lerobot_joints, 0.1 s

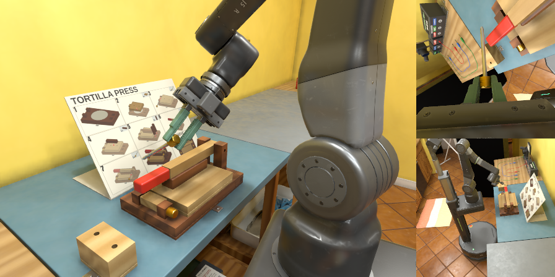R joints 24 12 113 51 65 -9, 365 -7 227, 30 64 -70, -56 -48 -68, 20. Torso joints 503. Base. Camera 75 403 429, 43 -82 -37, -88 -47 2
{"j1.pos": 24.0, "j2.pos": 12.1, "j3.pos": 113.1, "j4.pos": 51.4, "j5.pos": 65.3, "j6.pos": -8.7, "grip.pos": 18, "t1.pos": 503.2, "forward.pos": 0.0, "left.pos": 0.0, "turn_left.pos": 0.0}

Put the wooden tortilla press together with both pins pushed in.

{"j1.pos": 35.0, "j2.pos": 9.3, "j3.pos": 118.0, "j4.pos": 49.2, "j5.pos": 61.7, "j6.pos": -31.2, "grip.pos": 0, "t1.pos": 503.2, "forward.pos": 0.0, "left.pos": 0.0, "turn_left.pos": 0.0}
